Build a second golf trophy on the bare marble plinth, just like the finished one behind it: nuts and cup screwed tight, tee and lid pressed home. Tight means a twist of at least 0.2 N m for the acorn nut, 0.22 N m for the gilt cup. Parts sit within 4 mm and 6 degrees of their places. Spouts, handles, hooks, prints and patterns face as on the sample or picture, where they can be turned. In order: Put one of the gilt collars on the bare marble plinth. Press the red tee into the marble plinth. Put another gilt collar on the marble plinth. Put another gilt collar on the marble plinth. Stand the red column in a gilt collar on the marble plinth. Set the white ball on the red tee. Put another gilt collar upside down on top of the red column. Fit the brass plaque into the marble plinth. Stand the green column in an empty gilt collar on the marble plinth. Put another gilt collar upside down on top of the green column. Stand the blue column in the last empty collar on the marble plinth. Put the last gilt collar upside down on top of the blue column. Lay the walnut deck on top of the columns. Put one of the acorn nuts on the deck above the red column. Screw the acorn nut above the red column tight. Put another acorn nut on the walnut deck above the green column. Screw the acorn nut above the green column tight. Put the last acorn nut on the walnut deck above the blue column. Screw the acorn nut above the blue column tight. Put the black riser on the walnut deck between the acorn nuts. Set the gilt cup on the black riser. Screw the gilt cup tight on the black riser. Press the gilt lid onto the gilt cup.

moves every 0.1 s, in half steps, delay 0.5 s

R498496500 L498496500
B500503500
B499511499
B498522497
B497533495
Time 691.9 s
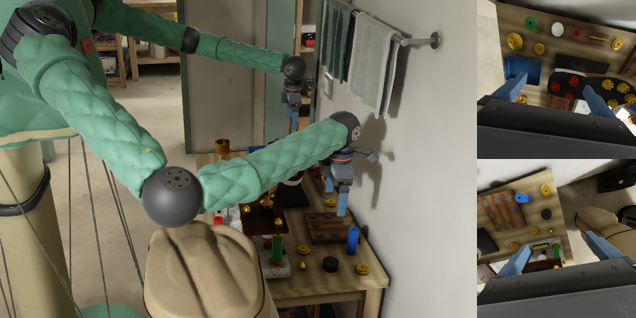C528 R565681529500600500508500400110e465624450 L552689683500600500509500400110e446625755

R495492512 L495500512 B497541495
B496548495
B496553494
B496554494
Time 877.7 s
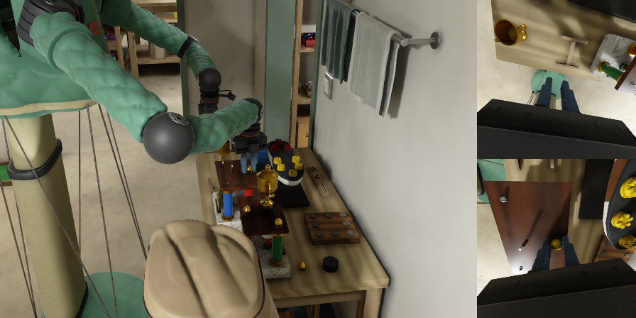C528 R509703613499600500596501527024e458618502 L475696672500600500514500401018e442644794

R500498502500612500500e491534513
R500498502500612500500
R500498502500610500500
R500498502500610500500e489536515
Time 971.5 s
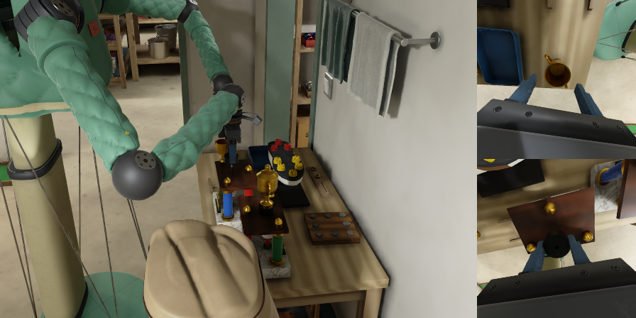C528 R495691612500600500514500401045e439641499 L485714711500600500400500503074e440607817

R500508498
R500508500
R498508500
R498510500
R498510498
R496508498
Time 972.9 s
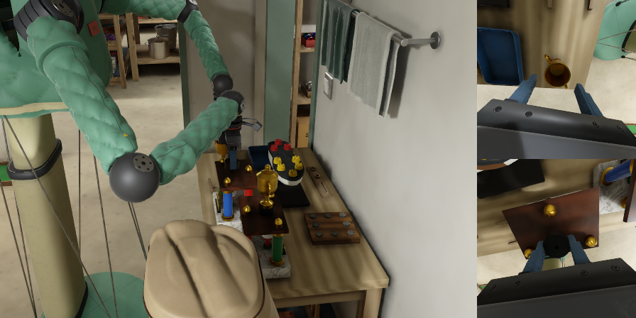C528 R495696612501600501514501401045e437642499 L485714711500600500400500503074e440607817

R496498502
R496500500
R496498494
R500498494
R502498496
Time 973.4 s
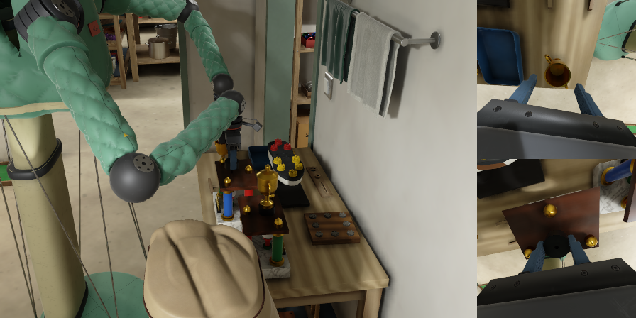C528 R495696612500600501514501401045e437642499 L485714711500600500400500503074e440607817

R502498498
R500498502
R500500500
R498502498
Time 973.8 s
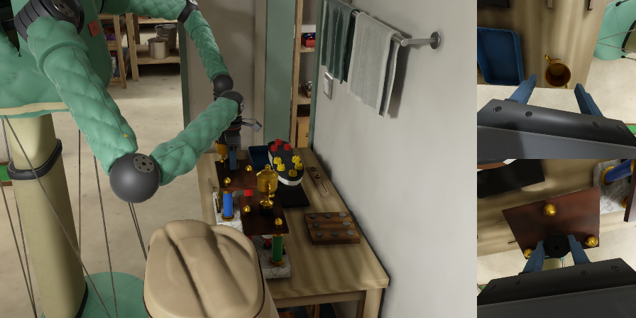C528 R495696612501600501514501401045e437642499 L485714711500600500400500503074e440607817

hold
R496498498
hold
hold
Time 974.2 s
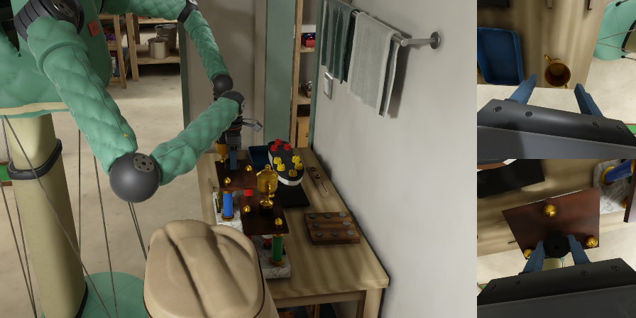C528 R495696612500600501514501401045e437643499 L485714711500600500400500503074e440607817

R498506498 L496514498
R496516500 L496530496500502500500
R496520500 L496538496
R498518498 L496536498
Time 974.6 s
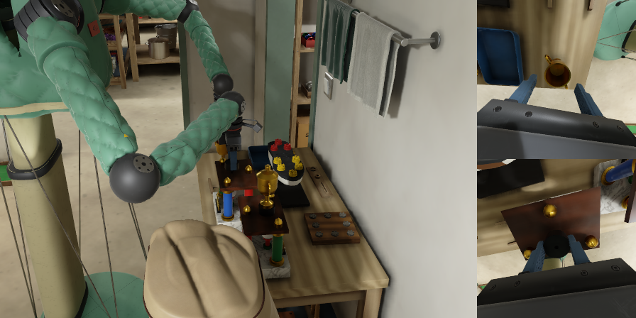C528 R495697612500600501514501401045e437643499 L485714711500600500400500503074e440607817

R498512498 L496530498
R498504498 L498522498
L498514500
L498506500
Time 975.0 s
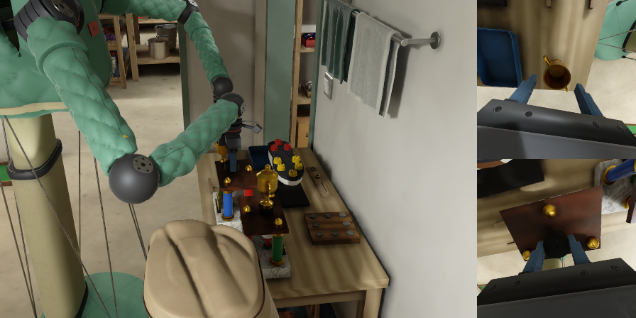C528 R495699612501600501514501401045e436644499 L484719710500600500400500504074e440610815

hold
L498498498
R498498498500500500514 L498498498500502500460
L498498498500502500460
